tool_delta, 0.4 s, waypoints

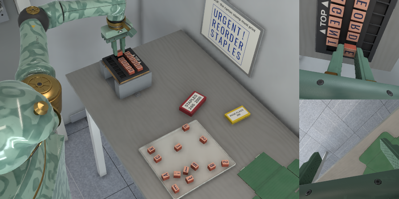R 105 804 144, 0 100 0, 2 0 100, 110. L -115 935 1083, 1 100 -1, -85 0 -52, 21. Base. Camera 1066, 0 75 66, 100 0 0

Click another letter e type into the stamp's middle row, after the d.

R500500500 L502502511500500499479 B500500500
